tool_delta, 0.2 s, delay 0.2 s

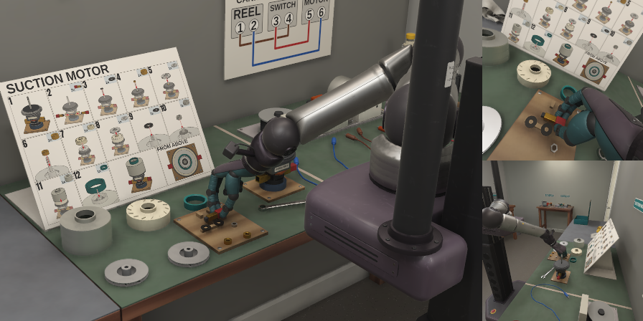R -31 778 1398, -20 97 -16, -63 0 78, 10, tips 15 33 124, 24 58 125, 6 59 125, -10 40 60, -21 40 54. Base. Camera 808, 1 43 90, 100 -2 0

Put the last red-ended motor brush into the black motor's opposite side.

R503501484502500495490t502516495i498492497m499492497r500501497l500501497 B500500500
